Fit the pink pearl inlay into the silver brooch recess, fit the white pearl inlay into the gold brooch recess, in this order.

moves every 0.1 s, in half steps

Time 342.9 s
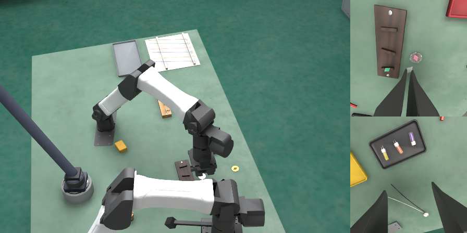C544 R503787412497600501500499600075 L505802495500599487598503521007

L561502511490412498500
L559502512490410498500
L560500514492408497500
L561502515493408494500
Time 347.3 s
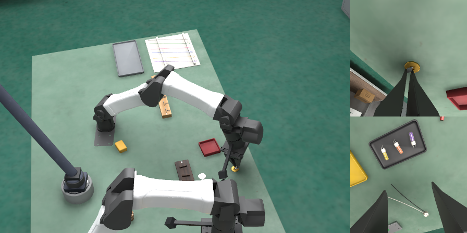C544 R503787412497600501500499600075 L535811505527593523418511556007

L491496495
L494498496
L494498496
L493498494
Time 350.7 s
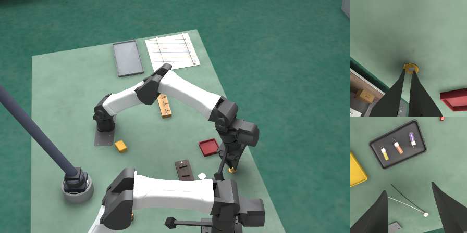C544 R503787412497600501500499600075 L532810503528593522418511556013

L501484497499502498500
L499488498501512502500
L498492501502522508500
L500494496502530508500
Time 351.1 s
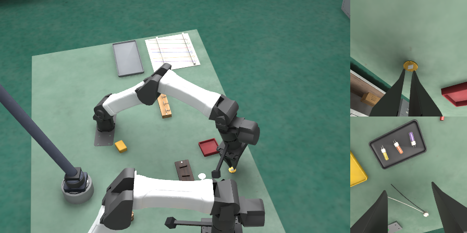C544 R503787412497600501500499600075 L532809503527594520423508564013

L503496496503534507500
L501502502506536508500
L500506504507534510500
L499506503506528508500
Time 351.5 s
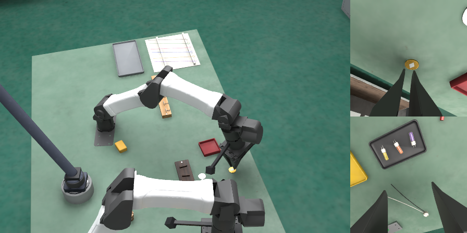C544 R503787412497600501500499600075 L533808503527595517438503579013

L500504500504522505500
L501502502502512504500
hold
hold
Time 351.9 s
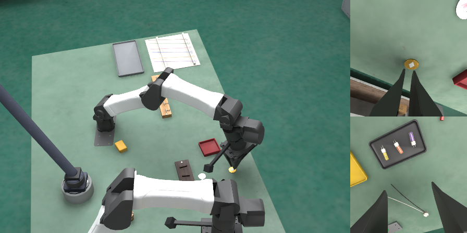C544 R503787412497600501500499600075 L533808503527595516446501584013

hold
L499508503498500505493
L498512505495500509500
L496518506497500508500
L496520506498500505500
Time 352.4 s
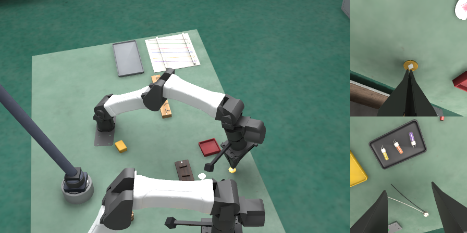C544 R503787412497600501500499600075 L532809503524596514446501584002

L497518504
L499514503
L501510502
L501514502
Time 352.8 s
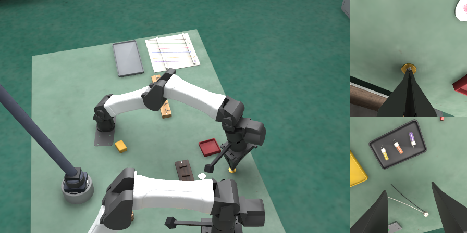C544 R503787412497600501500499600075 L532811504523596514446501584002

L500516504500490500500
L500518504500484500500
L501514502501504502500
L502510499499526503500
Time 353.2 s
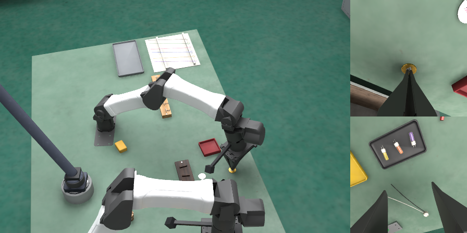C544 R503787412497600501500499600075 L532811504524596514446501584002

L502506504501516502500
L500504504503494501500
L502498508503486501500
L503488505
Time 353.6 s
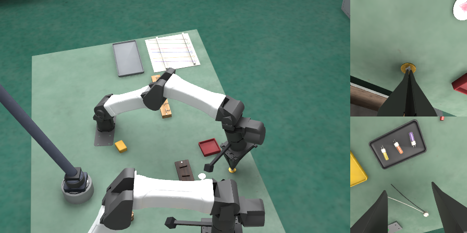C544 R503787412497600501500499600075 L532811504523596515446500584002

L503482501
L503482501
L502488504
L502494504
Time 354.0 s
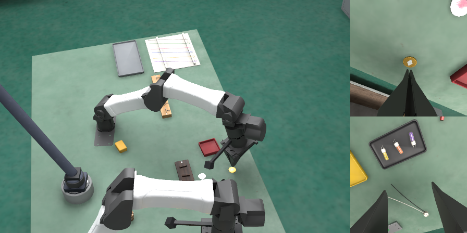C544 R503787412497600501500499600075 L532807504523596514446501584002

hold
L501502502
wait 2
L498486505498502501540
L493468508497504499540
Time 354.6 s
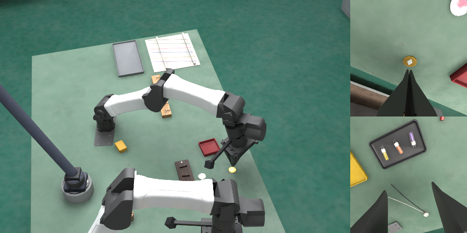C544 R503787412497600501500499600075 L532806504523596514446501584011

L481458520496510502540
L468458535497514504527
L456458552496522506500
L450460563494526507500
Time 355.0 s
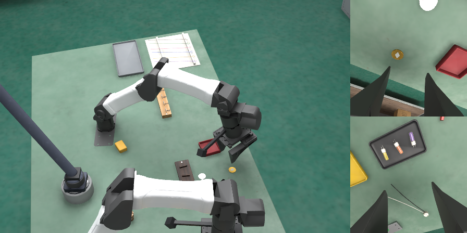C544 R503787412497600501500499600075 L527799510521597510454501589060

L444464569494528510500
L443472567496528511500
L443478562496528511500
L448480558496526511500
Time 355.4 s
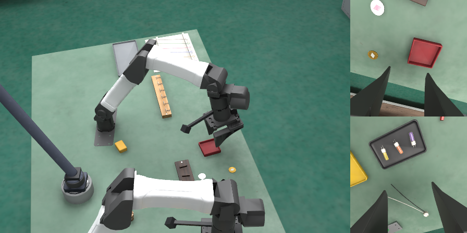C544 R503787412497600501500499600075 L516794523516599504472501596060

L461482543497520508500
L473486531498514505500
L484492517
L491496509501502502500
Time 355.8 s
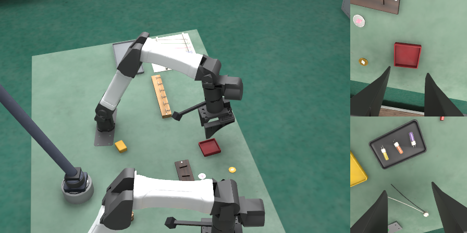C544 R503787412497600501500499600075 L510792529512599501482501598060

hold
hold
hold
hold
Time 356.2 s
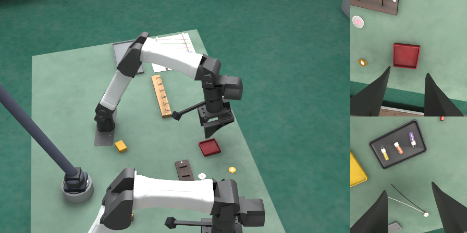C544 R503787412497600501500499600075 L510792530512599502482500598060

hold
hold
hold
hold
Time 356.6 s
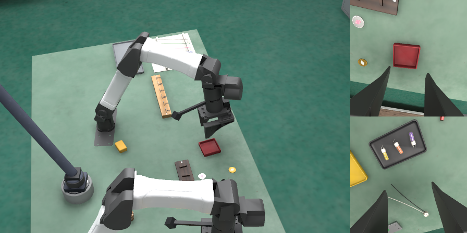C544 R503787412497600501500499600075 L510792530512599502482500598060

done
